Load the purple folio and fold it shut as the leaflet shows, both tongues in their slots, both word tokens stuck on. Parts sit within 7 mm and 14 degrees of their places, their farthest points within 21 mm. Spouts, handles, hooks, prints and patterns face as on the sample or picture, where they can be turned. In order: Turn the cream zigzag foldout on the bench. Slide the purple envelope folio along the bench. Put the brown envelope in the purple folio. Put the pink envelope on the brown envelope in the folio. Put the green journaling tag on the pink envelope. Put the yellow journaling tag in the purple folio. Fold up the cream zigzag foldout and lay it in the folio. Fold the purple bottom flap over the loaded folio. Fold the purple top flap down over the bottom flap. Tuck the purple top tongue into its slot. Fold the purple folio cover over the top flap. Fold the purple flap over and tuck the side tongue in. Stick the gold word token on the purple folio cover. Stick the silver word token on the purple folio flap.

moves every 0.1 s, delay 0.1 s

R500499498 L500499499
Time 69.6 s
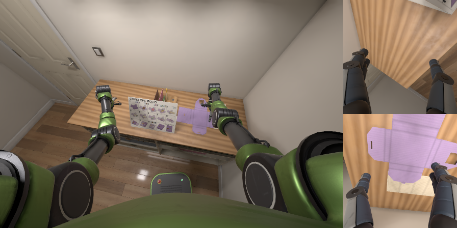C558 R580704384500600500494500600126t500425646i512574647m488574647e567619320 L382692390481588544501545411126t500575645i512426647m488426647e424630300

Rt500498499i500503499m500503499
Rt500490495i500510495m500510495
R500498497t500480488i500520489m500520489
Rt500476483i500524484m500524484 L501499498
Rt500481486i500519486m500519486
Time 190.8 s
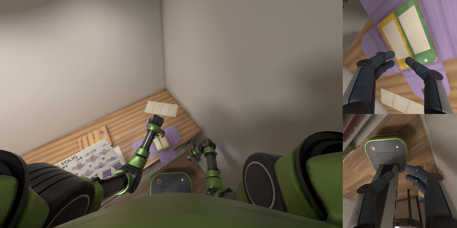C558 R546746296496597475600506507022t500480646i512519647m488519647e554653235 L479720336530595497405530506022t500520646i512481647m488481647e451653255

L501508481501487503500
L499504490
L499502496500497500500
L499500498500499500500
L500500498
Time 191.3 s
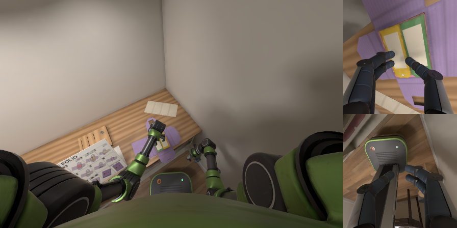C558 R546746296496597475600506507022t500480646i512519647m488519647e554653235 L480722331527596501404527494022t500520646i512481647m488481647e450653251

hold
hold
hold
hold
L500506500
L500512501
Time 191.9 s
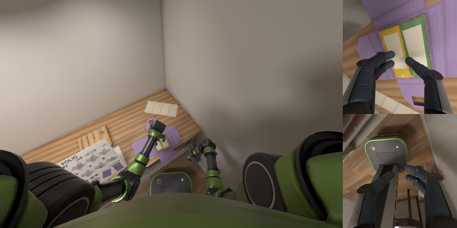C558 R546746296496597475600506507022t500480646i512519647m488519647e554653235 L480723331527596501404527494022t500520646i512481647m488481647e450653251

L500516501
L500515501
L502511501
L504505501
L506501502
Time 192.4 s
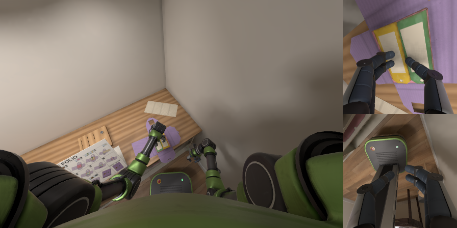C558 R546746296496597475600506507022t500480646i512519647m488519647e554653235 L480728332527596501404527494021t500520646i512481647m488481647e451653253

L506501502
L506501502
L506499502t500501500
L503492500
L500483499
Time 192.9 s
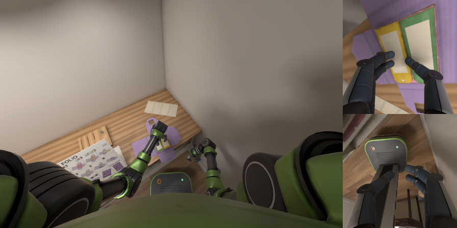C558 R546746296496597475600506507022t500480646i512519647m488519647e554653235 L482728333527596501404527494022t500520646i512481647m488481647e451653255

L498476498
L498475498
L499481498
L500489499
L500495499
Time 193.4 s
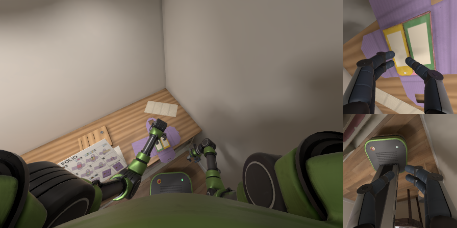C558 R546746296496597475600506507022t500480646i512519647m488519647e554653235 L482719333527596502404527494022t500521646i512481647m488481647e451653253

hold
hold
hold
L502499504501492495500t500496500i500504500m500504500
L504498508501483491500t500497499i500503499m500503499
L506497512501476487500t500497500i500504500m500503500
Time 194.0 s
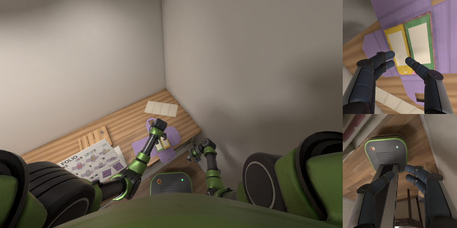C558 R546746296496597475600506507022t500480646i512519647m488519647e554653235 L483719333530595503405530490019t500519646i512482647m488483647e450653254

L507496513500473485500t500497499i500502499m500502499
L507496514500471484500t500495499i500504499m500504499
L508495515499471484500t500499500i500501500m500501500
L508494515498471484500t500497499i500503499m500503499
L508493516497471484500t500502501i500499501m500499501
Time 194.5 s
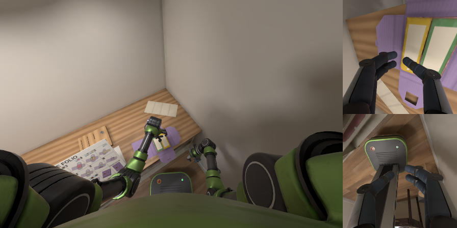C558 R546746296496597475600506507022t500480646i512519647m488519647e554653235 L486717340546587519426549454011t500515645i512486646m488486646e450653255

L508493516496471484500
L507492516495471484500t500502501
L508491517495472483500i500499500m500499500
L508490518494472483500
L508490519494473483500
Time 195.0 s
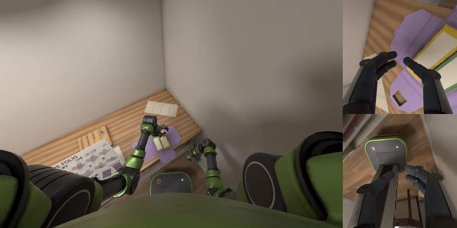C558 R546746296496597475600506507022t500480646i512519647m488519647e554653235 L490714348554576536467559426013t500516645i512485647m488485647e449653257

L507489520493473484500
L507489520492473483500
L507488521491473483500
L506488522491473483500
L506487523491473483500
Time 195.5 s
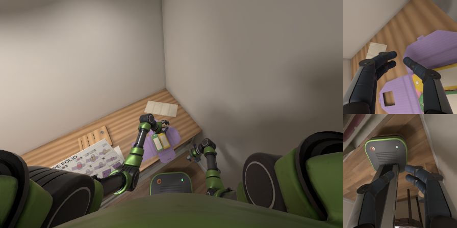C558 R546746296496597475600506507022t500480646i512519647m488519647e554653235 L493709357554568549511552415014t500516645i512485647m488485647e449652259

L505486524490473483500
L504486524490474483500
L503485525490474482500
L503485526490474482500
L502484527489474482500
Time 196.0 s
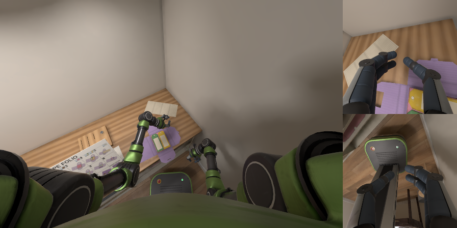C558 R546746296496597475600506507022t500480646i512519647m488519647e554653235 L495703369548563561559528425014t500516645i512485647m488485647e449651264

L501484528489475483500
L500483529489475482500
L499483529489475482500
L498482530489475482500
L497481531490475482500
